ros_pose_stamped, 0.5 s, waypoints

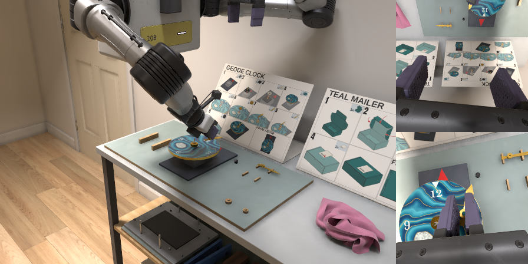R 233 52 148, 0 71 -70, 100 0 0, 12. L 275 145 503, 1 -5 -100, -98 18 -2, 94. Base. Camera 1006 -779 670, -64 64 -42, 70 71 1
right_pose: {position: {x: 0.2330, y: 0.0525, z: 0.1479}, orientation: {x: -0.654, y: -0.651, z: -0.273, w: 0.273}}
right_gripper: {position: 0.0120}
left_pose: {position: {x: 0.2753, y: 0.1446, z: 0.5026}, orientation: {x: 0.639, y: -0.769, z: 0.024, w: 0.011}}
left_gripper: {position: 0.0940}
base: {forward: 0.0000, left: 0.0000, turn_left: 0.000}

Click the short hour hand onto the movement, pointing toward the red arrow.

right_pose: {position: {x: 0.1830, y: 0.0311, z: 0.1450}, orientation: {x: -0.535, y: -0.753, z: -0.220, w: 0.314}}
right_gripper: {position: 0.0084}
left_pose: {position: {x: 0.2754, y: 0.1446, z: 0.5027}, orientation: {x: 0.639, y: -0.769, z: 0.024, w: 0.011}}
base: {forward: -0.0001, left: 0.0000, turn_left: 0.000}
